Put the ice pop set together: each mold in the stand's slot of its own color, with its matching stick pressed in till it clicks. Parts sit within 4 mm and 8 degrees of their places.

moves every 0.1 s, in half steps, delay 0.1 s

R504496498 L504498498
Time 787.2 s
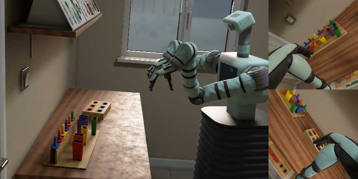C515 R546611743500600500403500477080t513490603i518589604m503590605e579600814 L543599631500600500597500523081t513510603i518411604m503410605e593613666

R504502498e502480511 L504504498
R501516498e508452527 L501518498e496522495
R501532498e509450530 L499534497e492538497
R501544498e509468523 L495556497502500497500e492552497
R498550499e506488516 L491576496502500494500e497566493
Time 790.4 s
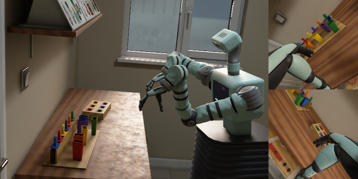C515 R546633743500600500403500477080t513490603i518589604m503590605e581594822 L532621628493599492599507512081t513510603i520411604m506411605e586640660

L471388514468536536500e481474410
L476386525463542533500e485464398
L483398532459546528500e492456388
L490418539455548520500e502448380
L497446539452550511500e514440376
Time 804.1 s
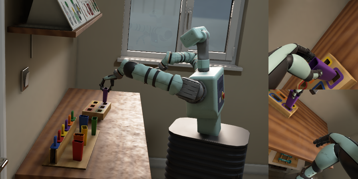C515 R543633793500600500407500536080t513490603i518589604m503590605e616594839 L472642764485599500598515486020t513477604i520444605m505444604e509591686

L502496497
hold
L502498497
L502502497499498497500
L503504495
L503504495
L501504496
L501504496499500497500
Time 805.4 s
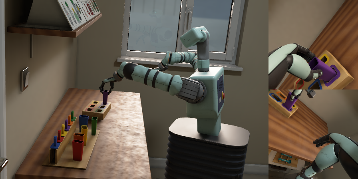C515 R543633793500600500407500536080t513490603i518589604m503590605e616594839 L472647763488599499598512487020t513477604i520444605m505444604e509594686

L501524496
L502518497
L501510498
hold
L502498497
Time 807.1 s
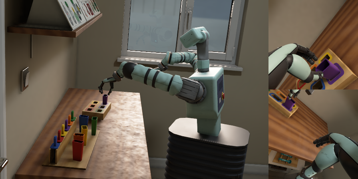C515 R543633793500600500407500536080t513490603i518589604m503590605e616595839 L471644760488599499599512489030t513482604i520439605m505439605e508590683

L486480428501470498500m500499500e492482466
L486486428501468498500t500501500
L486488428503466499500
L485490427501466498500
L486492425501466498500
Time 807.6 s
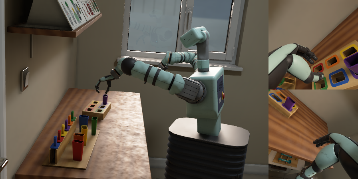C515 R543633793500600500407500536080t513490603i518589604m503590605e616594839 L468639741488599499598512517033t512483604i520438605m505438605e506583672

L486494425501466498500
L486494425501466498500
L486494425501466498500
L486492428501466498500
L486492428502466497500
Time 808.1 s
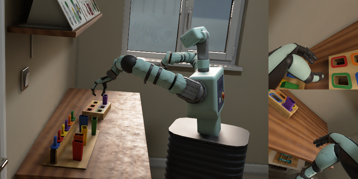C515 R543633793500600500407500536080t513490603i518589604m503590605e616594839 L464638721490599498587510547033t512483604i520438605m505438605e506579662

L486494425502466497500
L486494425499468497500
L486492428502468497500
L486492428502466497500
L486494428502466497500
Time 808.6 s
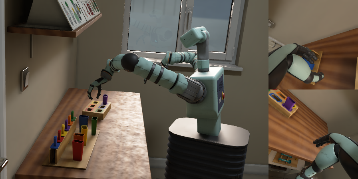C515 R543633793500600500407500536080t513490603i518589604m503590605e616594839 L460636701493600498568506573033t512483604i520438605m505438605e507575652

L486494428502468497500
L486494428499468497500
L486494428499468497500
L486498428502468497500
L486502428502468497500
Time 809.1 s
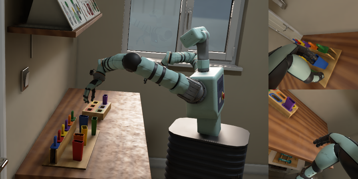C515 R543633793500600500407500536080t513490603i518589604m503590605e616594839 L456636681497600498542503591033t512483604i520438605m505438605e509573643

L487510431502472497500
L490516437501480498500
L493522457498488499500
L499522477
L500512493500500500500
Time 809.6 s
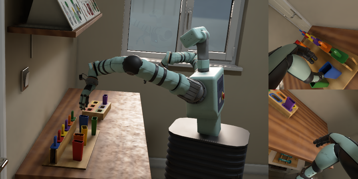C515 R543633793500600500407500536080t513490603i518589604m503590605e616594839 L453641664500600500520500598033t512483604i520438605m505438605e509576637

hold
hold
hold
hold
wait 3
L503510502500498500500
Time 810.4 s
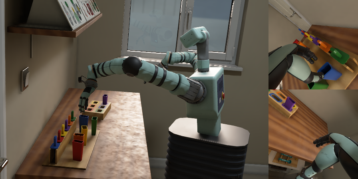C515 R543633793500600500407500536080t513490603i518589604m503590605e616594839 L452642663500600500521500598033t512483604i520438605m505438605e509576636

L503524502
L503534499500498500500
L504538498
L501534498
L501522498t500498500i500502500m500502500
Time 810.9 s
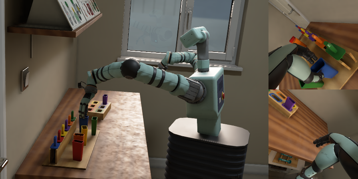C515 R543633793500600500407500536080t513490603i518589604m503590605e616594839 L453651664500600500519500598033t512483604i520438605m505438605e507581638

L503510499t500492500i500507500m500507500
L503502499t500489500i500511500m500511500
L503500499t500498500i499500500m500501500
Lt501493498i499501499m500501499
Lt502486496i499503499m500503498
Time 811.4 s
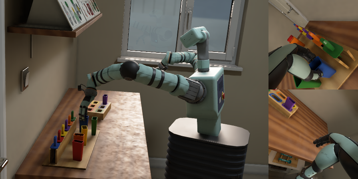C515 R543633793500600500407500536080t513490603i518589604m503590605e616594839 L453653664500600500519500598023t512479605i520443605m506443605e507582638

Lt502486496i500506499m499506498
L501494498t501487496i499508498m499508497
L501482498i499509498
L503470502
L508460517502504501500t501486496m500507498
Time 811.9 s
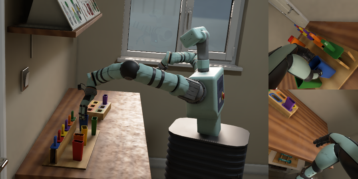C515 R543633793500600500407500536080t513490603i518589604m503590605e616594839 L453650664500600500519500598020t513476604i520443605m505444604e507580638

L511458534500512500500
L512462547500522500500
L514472553500530500500
L515480556500534500500
L516484559500534500500
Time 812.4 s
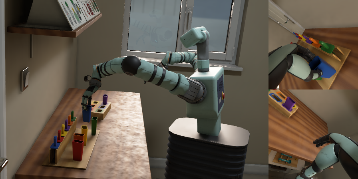C515 R543633793500600500407500536080t513490603i518589604m503590605e616594839 L455642675500600500538500593020t513477604i520444605m505444605e508576640

L516486559500534500500
L514488558501536498500
L516490559501536498500
L516490559500534500500
L516490559500534500500
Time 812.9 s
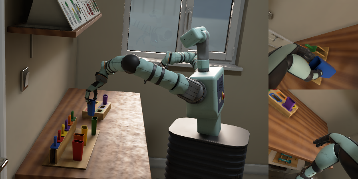C515 R543633793500600500407500536080t513490603i518589604m503590605e616594839 L458640692501600499567500575020t513477604i520444605m505444605e508576645

L514492561503536499500
L516492559503536499500
L516490559500536500500t500486496
L514490558500534500500
L514490558503534499500
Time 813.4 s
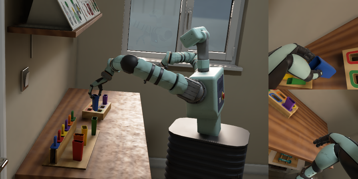C515 R543633793500600500407500536080t513490603i518589604m503590605e616594839 L462638710501600499588500548020t512477604i520444605m505444605e506577651

L516490559503536499500
L516492559500536500500
L514494558500534500500
L514494558503534499500
L516496559503536499500
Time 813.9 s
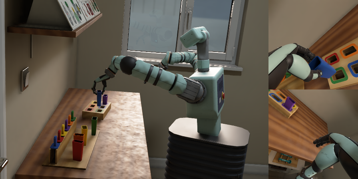C515 R543633793500600500407500536080t513490603i518589604m503590605e616594839 L465636727501600499599499516020t512476604i520444605m505444605e505580658

L515500556503536499500
L515506556503530499500
L513514552502524501500
L510520536502514501500
L505520518
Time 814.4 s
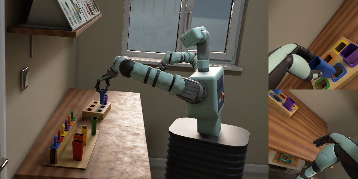C515 R543633793500600500407500536080t513490603i518589604m503590605e616594839 L468640744501600499599499487020t512476604i520444605m505444605e504586667

L504512505
hold
hold
hold
hold
hold
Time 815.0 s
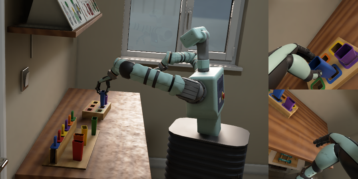C515 R543633793500600500407500536080t513490603i518589604m503590605e616594839 L469642745501600499599499487020t512476604i520444605m505444605e504587668

hold
L501498496
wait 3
L502502497
L503508495501498503500
L505508496502498504500
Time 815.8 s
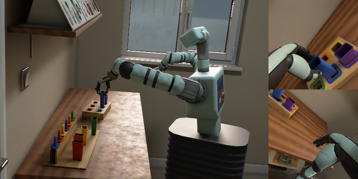C515 R543633793500600500407500536080t513490603i518589604m503590605e616594839 L469643744501600500599499487020t512476604i520444605m505444605e504588667

L505506496502498504500
L503508495
L502512497
L501518498
L501522498
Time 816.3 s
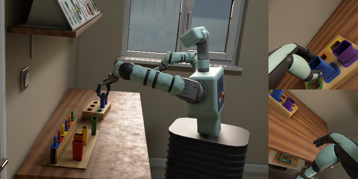C515 R543633793500600500407500536080t513490603i518589604m503590605e616594839 L469646744499600500599501489020t512476604i520444605m505444605e504589667

L502522497
L502522497
L502516497
L501506498
L501500498
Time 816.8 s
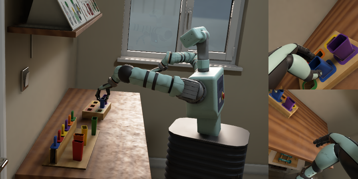C515 R543633793500600500407500536080t513490603i518589604m503590605e616594839 L469652744499600500599501488020t512477604i520444605m505444605e503593668

hold
hold
Lt502489497i500505498m500505498
L501494496t501496499i500502499m500502499
Lt500501500i500499500m500499500
L501492498i500499500m500499500
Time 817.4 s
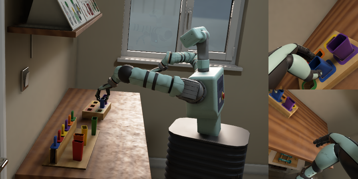C515 R543633793500600500407500536080t513490603i518589604m503590605e616594839 L469652744499600500599501489022t512477604i520443605m505443605e503593668

L501480498t500502500i500498500m500498500
L502468494t500502500i500498500m500498500
L503456478t500504500i500496500m500496500
L500448457m500497500e501466462
L498456428500498500500t500503500
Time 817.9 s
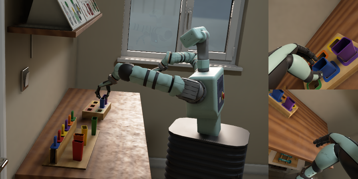C515 R543633793500600500407500536080t513490603i518589604m503590605e616594839 L469646742499600500599502488028t512480604i520440605m505440605e503589665

L496472406
L496484396499496497500t501502500m500499500
L495490393499494497500
L497492394498494499500
L497494394498494499500i500499500
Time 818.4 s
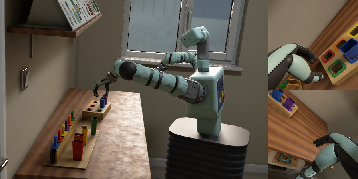C515 R543633793500600500407500536080t513490603i518589604m503590605e616594839 L468639718499600501600502491033t512484604i520438605m505437605e506583642

L495496393499494497500
L495496393498494499500
L495496393498494499500
L496496396498494499500
L496498396498494499500
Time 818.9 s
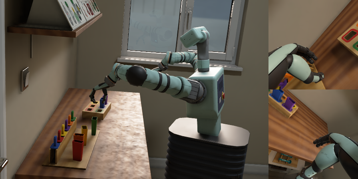C515 R543633793500600500407500536080t513490603i518589604m503590605e616594839 L467639689499600501600501496034t513484604i520437605m505437605e516583617

L497500398
L497502408498498499500
L498506421
L498510446498498499500
L500512468
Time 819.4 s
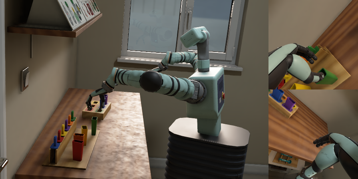C515 R543633793500600500407500536080t513490603i518589604m503590605e616594839 L467640663500600500600500499034t513484604i520437605m505437605e530584600

L502508487
L502500497
hold
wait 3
L503496502
L502496504
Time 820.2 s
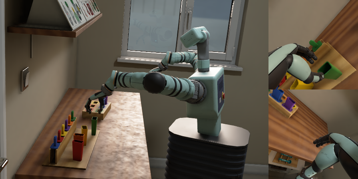C515 R543633793500600500407500536080t513490603i518589604m503590605e616594839 L466642658500600500600500500034t513484604i520437605m505437605e532584598

hold
hold
hold
L503510499
L503526499
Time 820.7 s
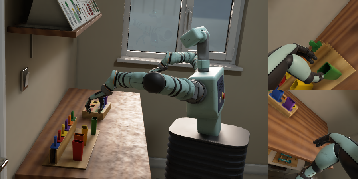C515 R543633793500600500407500536080t513490603i518589604m503590605e616594839 L466643659500600500600500500034t513484604i520437605m505437605e532584598

L500534500
L500538500
L503532499
L504522498t500498500i500502500m500502500
L503512499t500493500i500508500m500508500
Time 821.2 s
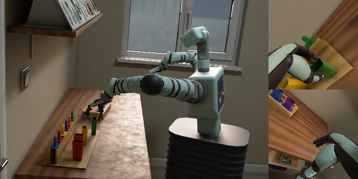C515 R543633793500600500407500536080t513490603i518589604m503590605e616594839 L466653659500600500600500500034t513484604i520437605m505438605e530587599

L502504501t500489500i500511500m500511500
Lt500497500i500504500m500503500
Lt500496499m500500499
Lt501489497i499502499m500503498
Lt502485495i499505498m500506497
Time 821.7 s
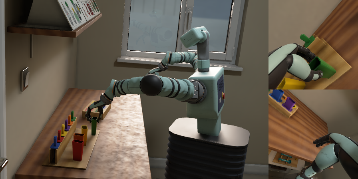C515 R543633793500600500407500536080t513490603i518589604m503590605e616594839 L466653659500600500600500500023t513478604i520443605m506443605e530587599

L501494498t501487496i499506498
L503482499t501487497i499508498m499508498
L504466505
L503456528e489482517
L503452556500502500500t501486496e471486531
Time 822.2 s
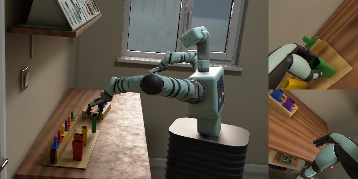C515 R543633793500600500407500536080t513490603i518589604m503590605e616594839 L466649660500600500600500500020t513477604i520444605m505444605e530587599

L503460582500504500500e455492549
L505472600500506500500
L505480607500506500500
L505484607502508501500
L506488608502508501500
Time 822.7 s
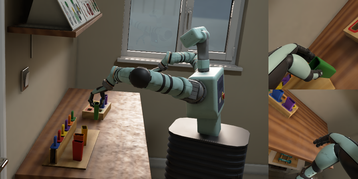C515 R543633793500600500407500536080t513490603i518589604m503590605e616594839 L466641688500600500600500495020t513477604i520444605m505444605e515584617

L506488605501508503500
L506490605499508502500
L506492605500508500500
L504496597502506501500
L504500583502504501500
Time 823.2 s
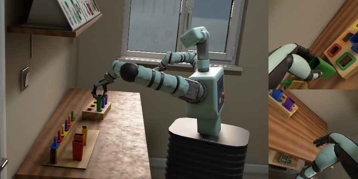C515 R543633793500600500407500536080t513490603i518589604m503590605e616594839 L467639718500600499599500488020t513477604i520444605m505444605e505584642

L503506556
L503510531
L502508511
hold
hold
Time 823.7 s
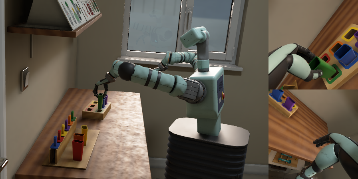C515 R543633793500600500407500536080t513490603i518589604m503590605e616594839 L467642727500600499599500487020t513477604i520444605m505444605e504586651

L499496497502500501500
hold
L501498498
L502502497499502502500
L502508497
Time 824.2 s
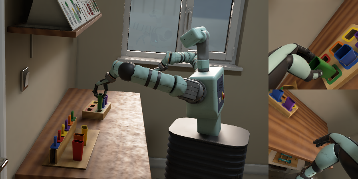C515 R543633793500600500407500536080t513490603i518589604m503590605e616594839 L467642727499600500599501487020t513477604i520444605m505444605e504586650

L504508498499502502500
L504506498497502501500
L503508499t500486496
L501512498
L501518498
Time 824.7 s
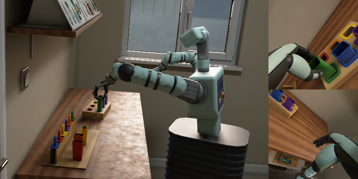C515 R543633793500600500407500536080t513490603i518589604m503590605e616594839 L467645727499600498599501485020t513477604i520444605m505444605e503587651

L501522498e497512508
L501524498e498508506
L502522497e498512503
L504514498
L501506498
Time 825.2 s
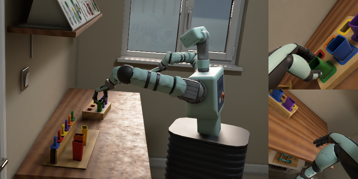C515 R543633793500600500407500536080t513490603i518589604m503590605e616594839 L467652727499600498599501485020t512477604i520444605m505444605e503590652

L501502498
hold
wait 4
L501496496
hold
hold
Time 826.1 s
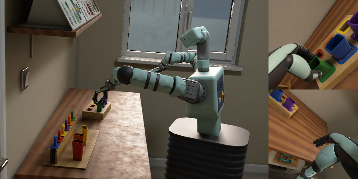C515 R543633793500600500407500536080t513490603i518589604m503590605e616594839 L467653727498600498599501485020t512477604i520444605m505444605e503591652

hold
Lt500493498i500503499m500503499
L502494497t501500500i500501500m500501500
Lt500501500i500499500m500499500
L501492498t500501500i500498500m500498500
L501480498t500501500i500497500m500497500
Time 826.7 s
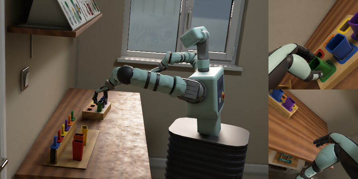C515 R543633793500600500407500536080t513490603i518589604m503590605e616594839 L467652727499600498599501485023t512479604i520443605m505443605e503591651

L502466494t500502500i500497500m500497500
L501454477t500504500i500496500m500496500
L498450453t500504500
L494460423500496500500
L492472402500494500500
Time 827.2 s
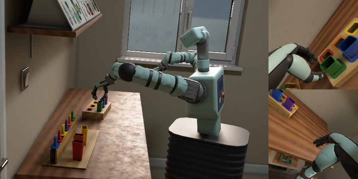C515 R543633793500600500407500536080t513490603i518589604m503590605e616594839 L466641717498600498599502486032t512483604i520438605m505438605e505585641

L490484394501492498500
L489492391501488498500
L489494391500486500500
L491496392500484500500
L491496392499484497500
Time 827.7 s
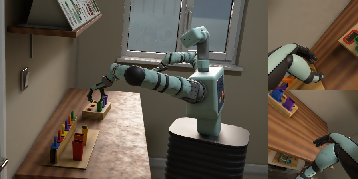C515 R543633793500600500407500536080t513490603i518589604m503590605e616594839 L463639687498600499600502497033t512483604i520438605m505438605e515584617

L491496392499484497500
L491496392500482500500
L491494392500482500500
L490496394501484498500
L490496394500486500500
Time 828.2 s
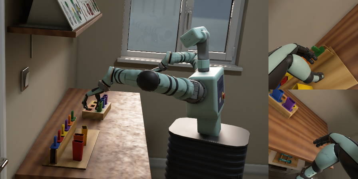C515 R543633793500600500407500536080t513490603i518589604m503590605e616594839 L461639657500600501599500513033t512483604i520438605m505438605e529584600

L492496395498488499500
L492498395498488499500
L492502405500492500500
L495506419500496500500
L497510444
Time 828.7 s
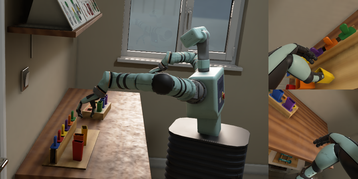C515 R543633793500600500407500536080t513490603i518589604m503590605e616594839 L459639632500600501598500521033t512483604i520438605m505438605e540583593

L498512467
L500506486
hold
L503496499500498500500
hold
